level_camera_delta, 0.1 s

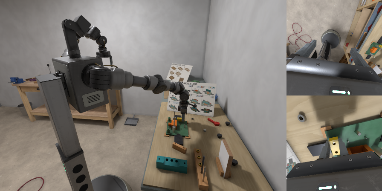R 295 631 1009, 0 100 0, -22 0 -98, 27. L -345 203 1248, 0 100 0, 97 0 -23, 110. Base. Camera 691, -2 37 93, 100 5 0

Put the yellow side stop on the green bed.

R500505500500500500473 L500500500 B500500500
